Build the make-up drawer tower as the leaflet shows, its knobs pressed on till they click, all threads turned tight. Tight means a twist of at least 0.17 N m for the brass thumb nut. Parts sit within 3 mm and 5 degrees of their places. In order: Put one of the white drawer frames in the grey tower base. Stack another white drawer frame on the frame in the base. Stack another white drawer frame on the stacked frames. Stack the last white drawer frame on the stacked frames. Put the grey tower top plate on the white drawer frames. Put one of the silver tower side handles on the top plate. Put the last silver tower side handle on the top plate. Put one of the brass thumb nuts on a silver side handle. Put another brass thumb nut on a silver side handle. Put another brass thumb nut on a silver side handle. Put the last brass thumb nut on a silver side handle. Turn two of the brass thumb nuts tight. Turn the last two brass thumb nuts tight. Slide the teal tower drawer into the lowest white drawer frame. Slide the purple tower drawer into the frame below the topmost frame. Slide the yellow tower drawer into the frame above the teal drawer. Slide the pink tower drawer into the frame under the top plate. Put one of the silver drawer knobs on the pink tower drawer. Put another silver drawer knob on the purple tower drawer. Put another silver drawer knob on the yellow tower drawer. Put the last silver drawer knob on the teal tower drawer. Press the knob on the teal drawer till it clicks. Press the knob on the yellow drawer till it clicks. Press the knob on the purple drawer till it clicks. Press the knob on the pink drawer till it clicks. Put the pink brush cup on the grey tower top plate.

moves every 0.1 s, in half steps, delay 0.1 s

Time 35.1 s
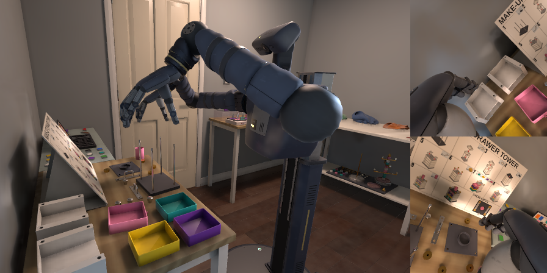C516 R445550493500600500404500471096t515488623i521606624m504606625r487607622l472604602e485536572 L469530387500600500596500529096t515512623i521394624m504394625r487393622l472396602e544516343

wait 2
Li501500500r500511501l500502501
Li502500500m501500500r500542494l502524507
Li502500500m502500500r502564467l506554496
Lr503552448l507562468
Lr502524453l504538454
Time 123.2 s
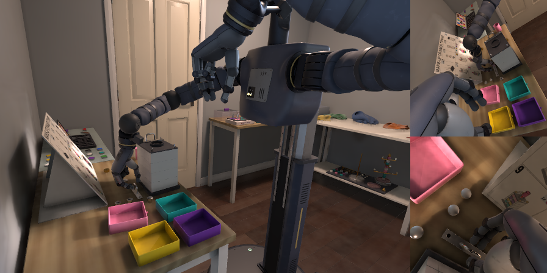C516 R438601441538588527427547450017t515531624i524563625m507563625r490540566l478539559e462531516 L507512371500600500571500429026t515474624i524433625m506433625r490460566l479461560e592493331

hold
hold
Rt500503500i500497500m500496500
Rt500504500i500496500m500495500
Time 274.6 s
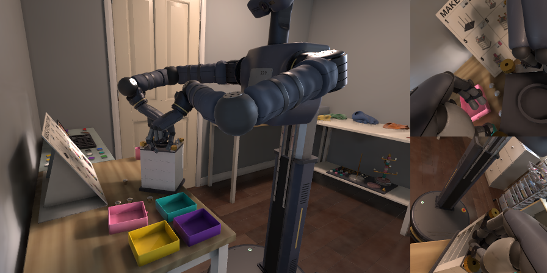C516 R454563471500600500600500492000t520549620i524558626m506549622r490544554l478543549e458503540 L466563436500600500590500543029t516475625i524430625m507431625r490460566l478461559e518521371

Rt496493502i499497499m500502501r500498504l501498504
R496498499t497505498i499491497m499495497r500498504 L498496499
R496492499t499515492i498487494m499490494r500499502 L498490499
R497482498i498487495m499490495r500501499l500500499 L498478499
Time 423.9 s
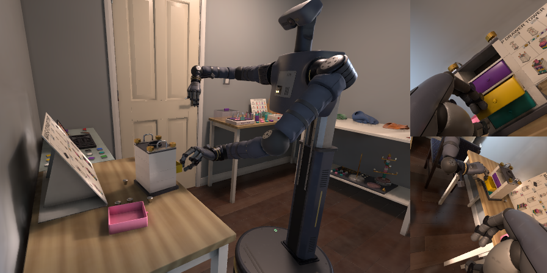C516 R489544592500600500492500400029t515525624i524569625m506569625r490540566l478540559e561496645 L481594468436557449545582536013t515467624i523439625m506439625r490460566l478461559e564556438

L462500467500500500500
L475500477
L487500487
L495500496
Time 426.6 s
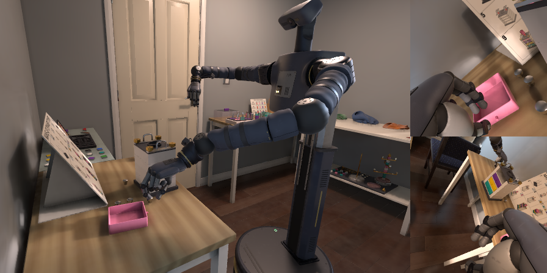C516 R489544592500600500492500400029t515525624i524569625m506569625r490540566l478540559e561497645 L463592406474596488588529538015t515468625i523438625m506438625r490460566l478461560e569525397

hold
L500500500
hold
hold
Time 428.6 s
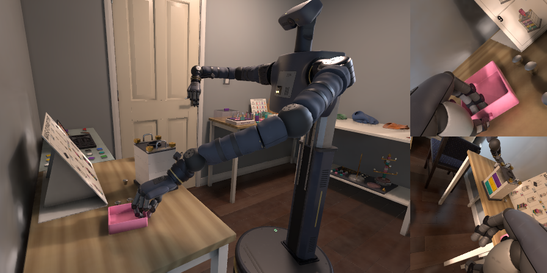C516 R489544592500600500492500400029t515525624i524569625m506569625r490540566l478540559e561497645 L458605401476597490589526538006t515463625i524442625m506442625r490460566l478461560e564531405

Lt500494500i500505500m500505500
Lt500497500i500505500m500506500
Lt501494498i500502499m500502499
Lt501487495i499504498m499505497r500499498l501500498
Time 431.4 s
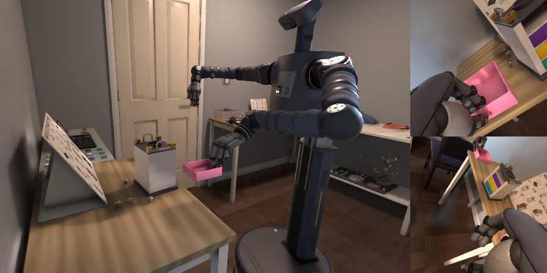C516 R489544592500600500492500400029t515525624i524569625m506569625r490540566l478540559e561497645 L514579440478596486581526553000t515458624i525446625m505445625r490458556l478458551e586528388

L489482591501494498500e421532567
L470484586501494498500e420526574
L453484585500494500500e420520584
L439486582e424512585
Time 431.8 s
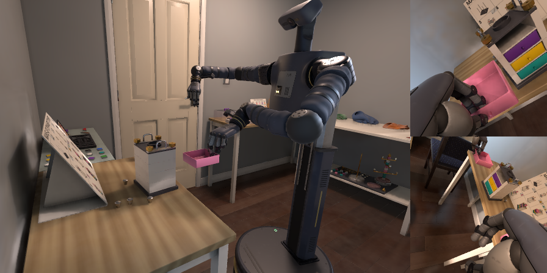C516 R489544592500600500492500400029t515525624i524569625m506569625r490540566l478540559e561497645 L511575459479597485579526556000t515458624i525446625m505445625r490458556l478458551e570534401

L432488582500496500500e431506586
L434488573500496500500e442500582
L442488563e453496572
L457492547500498500500e466496555
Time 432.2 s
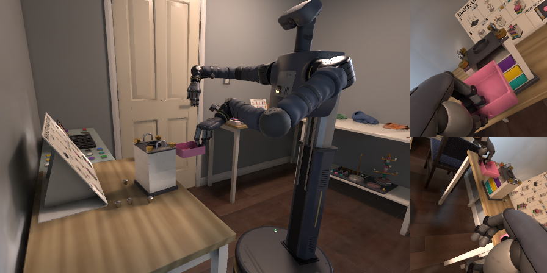C516 R489544592500600500492500400029t515525624i524569625m506569625r490540566l478540559e561496645 L497572475480597484577526559000t515458624i525446625m505445625r490458556l478458551e555535419

L472496532e478496537
L485496516
hold
Lt502483494i497510496r499499500
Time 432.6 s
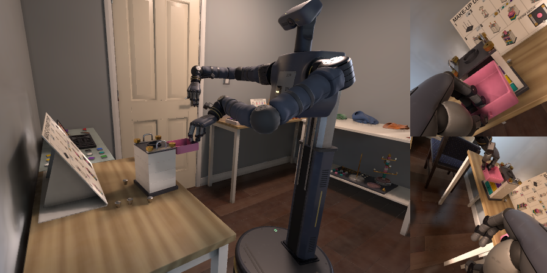C516 R489544592500600500492500400029t515525624i524569625m506569625r490540566l478540559e561497645 L492571481480597484576525559000t515458624i525446625m505445625r490458556l478458551e550534428

hold
hold
L498500499
hold
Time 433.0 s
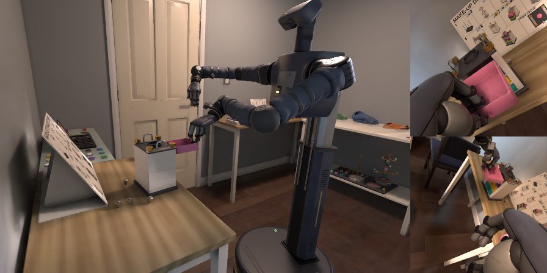C516 R489544592500600500492500400029t515525624i524569625m506569625r490540566l478540559e561497645 L492571481480597484576525559000t514459625i524446625m505445625r489457556l478458551e550534428

L497500495500500503500
L493500492
L490500490502500501500
L487498487
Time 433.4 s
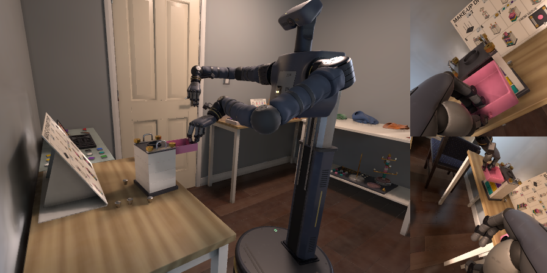C516 R489544592500600500492500400029t515525624i524569625m506569625r490540566l478540559e561497645 L491572480479597484576526559000t514459625i524446625m505445625r489457556l478458551e550534428

L486498486
L486500486
L487500487
L487498487
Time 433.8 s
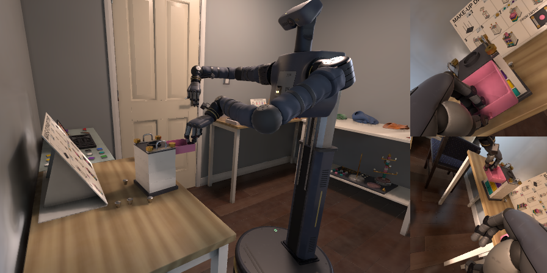C516 R489544592500600500492500400029t515525624i524569625m506569625r490540566l478540559e561497645 L488572478479597485576525559000t514460625i524447625m505446625r489457556l478458551e551534426

hold
L495500493
hold
hold
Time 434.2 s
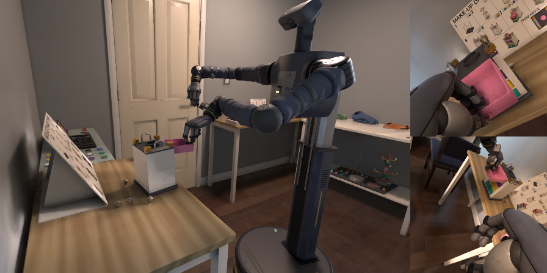C516 R489544593500600499492500400029t515525624i524569625m506569625r490540566l478540559e561497645 L487572477479597485576526559000t515460625i524447625m505447625r489457556l478458551e551534426

hold
L503500500
L507500503
L515500510t502481492
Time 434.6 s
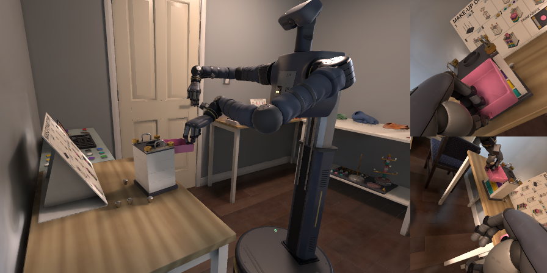C516 R489544593500600499492499400029t515525624i524569625m506569625r490540566l478540559e561497645 L487572477479597485576526559000t515460625i524447625m505447625r489457556l478458551e551534426

L520498513m501507497
L518500512
L514500508
L506500505
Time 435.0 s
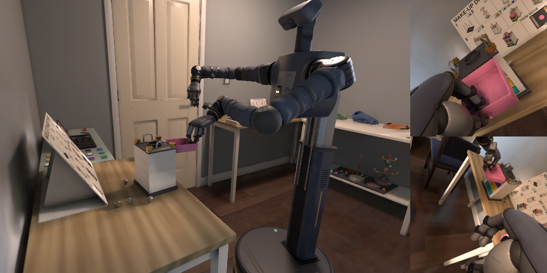C516 R489544592500600500492500400029t515525624i524569625m506569625r490540566l478540559e561497645 L491572479479597485576526559000t515459625i524447625m507446626r489457556l478458551e551535427

L503500502
hold
hold
hold
L498500499501498498500
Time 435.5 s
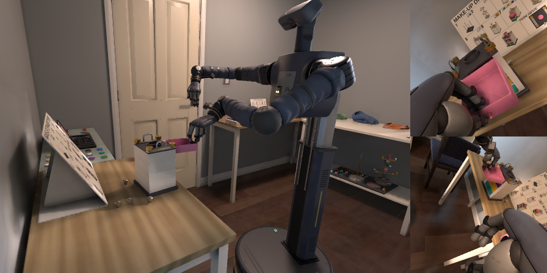C516 R489544592500600500492500400029t515525624i524569625m506569625r490540566l478540559e561497645 L491572480479597485576526559000t515459625i524447625m507446626r489457556l478458551e551535427

L495500496501496498500
L492500494502494497500
L491500493
L489500491501496498500
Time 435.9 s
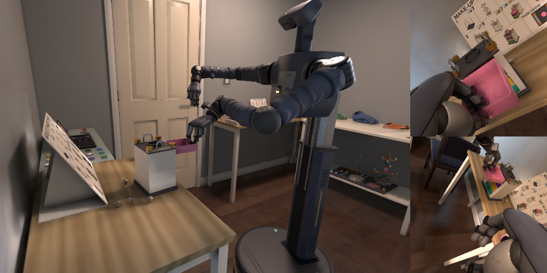C516 R489544592500600500492500400029t515525624i524569625m506569625r490540566l478540559e561497645 L490572479481597486575524562000t515459625i524447625m507446626r489457556l478458551e551535428

L487500487
L486500489e497490495
L488500490
L491498493
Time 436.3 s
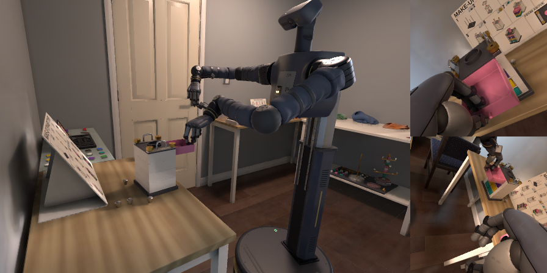C516 R489544592500600500492500400029t515525624i524569625m506569625r490540566l478540559e561497645 L487572477482597486574523563000t515459625i524447625m507446626r489457556l478458551e550534427

L495498496
hold
hold
L489500491t503482493
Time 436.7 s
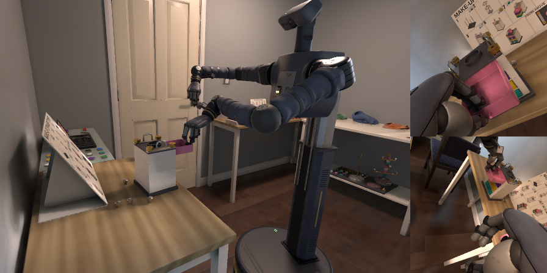C516 R489544592500600500492500400029t515525624i524569625m506569625r490540566l478540559e561497645 L486572476482597486574523563000t515459625i524447625m507446626r489457556l478458551e550534427

L477500481
L463498473
L457498468
L460498470
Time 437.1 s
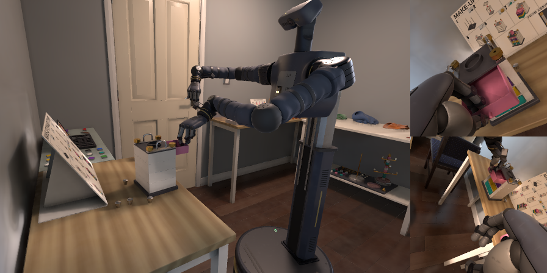C516 R489544592500600500492500400029t515525624i524569625m506569625r490540566l478540559e561497645 L480572472482597486574523563000t515459625i524447625m507446626r489457556l478458551e550533426

L469500478t502486495i498507497m499506497
L483500489t501495499i499502499m499502499
L495498496500500500500t500501500i500499500m500499500
Lt500502500i500498500m500498500
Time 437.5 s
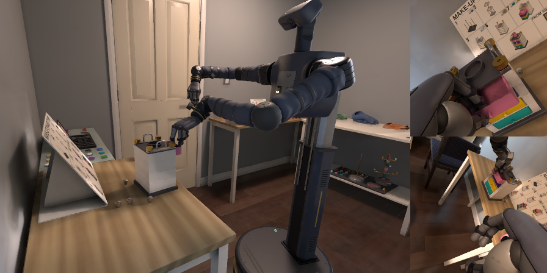C516 R489544592500600500492500400029t515525624i524569625m506569625r490540566l478540559e561497645 L475572468482597486574523563000t515460625i524446625m507445626r489457556l478458551e550532425

Lt500503500i500497500m501497500
Lt500504500i500496500m500496500
Lt500507499i500494500m500495499r500500503l501502503
Lt500505499i500496500r500501504l500501503
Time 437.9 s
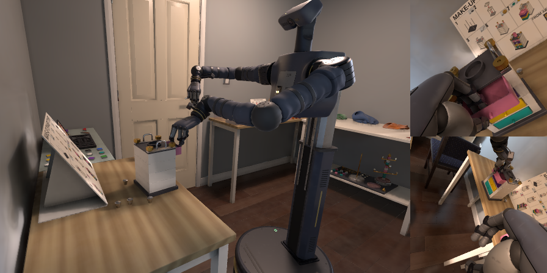C516 R489544592500600500492500400029t515525624i524569625m506569625r490540566l478540559e561497645 L475572468482597486574523563007t515464625i524442625m508441626r489457556l478458551e550531425

Lm499498500r500502507l501502506
Lt500501500l500501503
L502498501r500500503l501502503
L502486501r500500502l501501503e497488498
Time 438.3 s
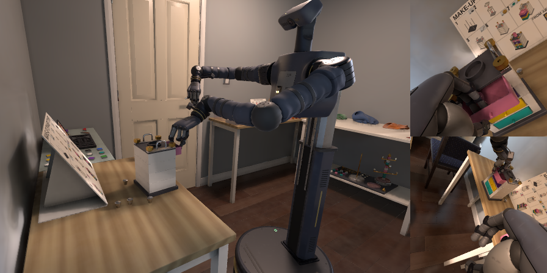C516 R489544592500600500492500400029t515525624i524569625m506569625r490540566l478540559e561497645 L475572468482597486574523563014t515468624i524439625m507438625r490459563l478460556e550531425

L502472501499500502500r500500502e494482495
L504470501494500508500
L510478503488502516500r500500501l500500501
L514486501481502523500r500501501
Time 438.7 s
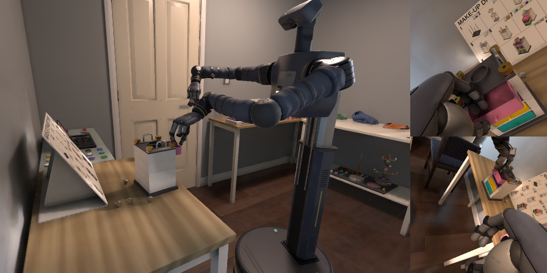C516 R489544592500600500492500400029t515525624i524569625m506569625r490540566l478540559e561497645 L476567469478596483573528562014t515468624i524439625m506438626r490459565l479461559e549529424

L519496502478502528500
L519502502475502531500
L517504504473502530500
L516506505475502528500e498506512
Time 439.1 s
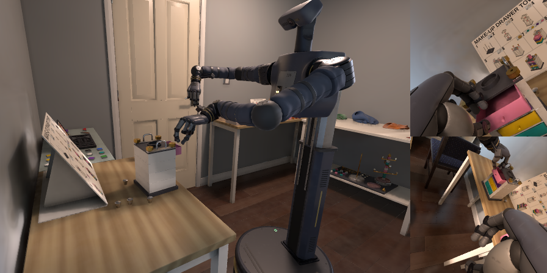C516 R489544592500600500492500400029t515525624i524569625m506569625r490540566l478540559e561497645 L478565468459585468566552554014t515468624i524439625m506438626r490460566l478461559e550530424

L517506504475502528500e497504513
L517504504476502530500e503514512
L516510502478502528500e513534513
L514530501481502523500e524556514
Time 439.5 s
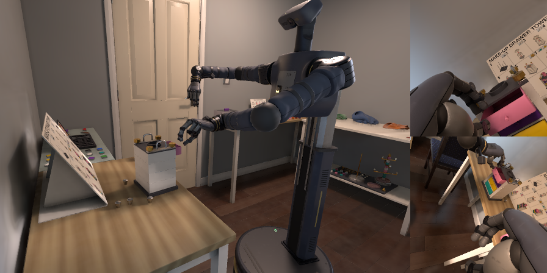C516 R489544592500600500492500400029t515525624i524569625m506569625r490540566l478540559e561496645 L481566469442568455553574542014t515468624i524439625m506438626r490460566l478461559e550532427

L508550499485502516500e533564516
L490550490e532552511
L472534478498500503500e526534503
L464518468e518520497
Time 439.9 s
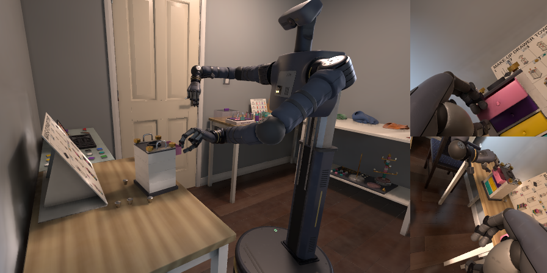C516 R489544592500600500492500400029t515525624i524569625m506569625r490540566l478540559e561496645 L481574467435557450546582535014t515468624i524439625m506439626r490460566l478461559e556544430

L461506469e508506493
L470500476
L483500486
hold
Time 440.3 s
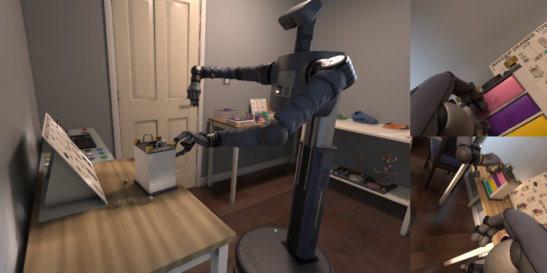C516 R489544592500600500492500400029t515525624i524569625m506569625r490540566l478540559e561497645 L474576462435557450545582535014t515468624i524439625m506439625r490460566l478461559e558546429

hold
L498500496
hold
Lm500498500
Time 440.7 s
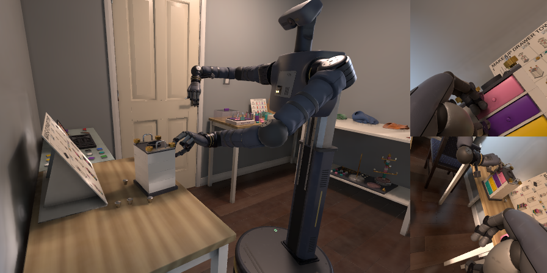C516 R489544592500600500492500400029t515525624i524569625m506569625r490540566l478540559e561497645 L473576462435557450545582535013t515468624i524439625m506440625r490460566l478461559e558546429

Lm500497500
L510494503501500498500t500507500i500493500m500489500
L535482510502502497500m500488501
L564480503505504494500m500492501
L586486476509508489500m500499500e539492429
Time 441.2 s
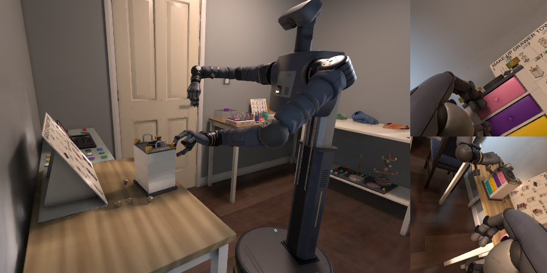C516 R489544592500600500492500400029t515525624i524569625m506569625r490540566l478540559e561497645 L476574462435558451546581535025t515473624i524434625m506431625r490460566l478461559e558546427

L594494453512512484500m500502500e555484406
L595500443514514483500m500503500e566480402
L581504444513514480500e570476410
L557506448515514478500m500501500e565468419
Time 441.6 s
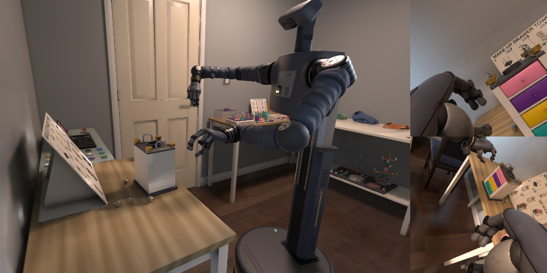C516 R489544592500600499492499400029t515525624i524569625m506569625r490540566l478540559e561497645 L495572455438568461557574537028t515475624i524432625m506431625r490460566l478461559e569543410

L525510453515516478500e555460431
L495516455516518477500e543454443
L467520455519518477500e532452454
L438524456520518475500e513454467
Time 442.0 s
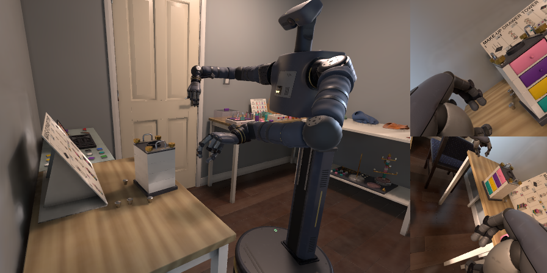C516 R489544592500600499492499400029t515525624i524569625m506569625r490540566l478540559e561497645 L502575445446581476572559536028t515475624i524432625m506432625r490460566l478461559e581535395

L421528458520520472500e499456479
L414528460520520472500e486460489
L413528458521520473500e474462497
L413528458521520473500e461464507
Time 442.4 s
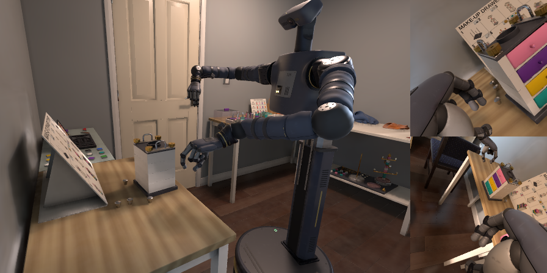C516 R489544592500600500492500400029t515525624i524569625m506569625r490540566l478540559e561496645 L488582437461592494587538532028t515475624i524432625m506432625r490460566l478461559e581526390

L416528461520520475500e452464515
L425526466517518478500
L433522469515516481500
L440518473512514482500
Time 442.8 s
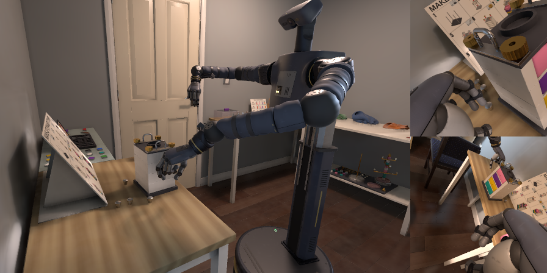C516 R489544592500600500492500400029t515525624i524569625m506569625r490540566l478540559e561497645 L471588430479597513596517523028t515475624i524432625m506432625r490460566l478461559e572519393

L443516475511512483500e447494544
L448514476511510486500e456522549
L461514484509508489500e467532545
L475510490506506492500
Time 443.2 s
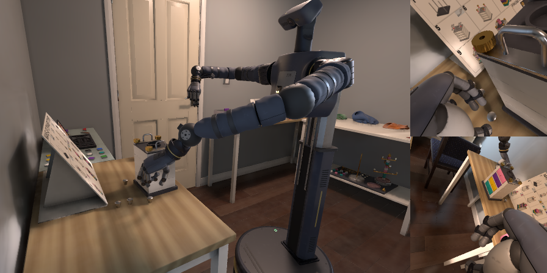C516 R489544592500600500492500400029t515525624i524569625m506569625r490540566l478540559e561497645 L459591425493597523599504516028t515475624i524432625m506432625r490460566l478461559e560518402

L488506496502504497500
hold
hold
L501500498
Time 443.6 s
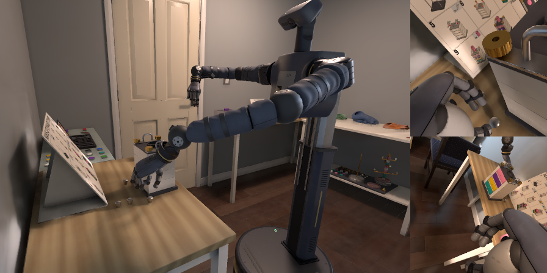C516 R489544592500600500492500400029t515525624i524569625m506569625r490540566l478540559e561497645 L456593424497597525599500512028t515475624i524432625m506432625r490460566l478461559e557521407

L501502498
L502514501
L501526506
L501540508
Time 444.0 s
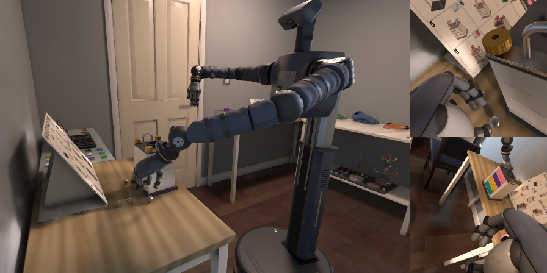C516 R489544592500600500492500400029t515525624i524569625m506569625r490540566l478540559e561497645 L456594423497597525599500513028t515475624i524432625m506432625r490460566l478461559e557522407

L501548508
L501544506
L500532503
L499520502
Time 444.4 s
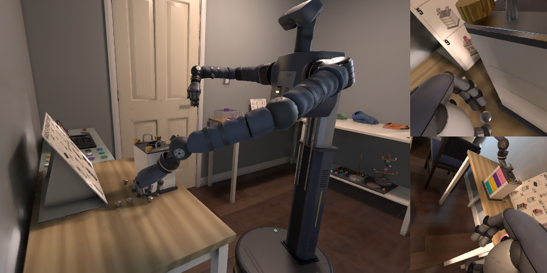C516 R489544592500600500492500400029t515525624i524569625m506569625r490540566l478540559e561497645 L456603425497597525599500512028t515475624i524432625m506432625r490460566l478461559e556527412

L502512501
L500504500
hold
hold
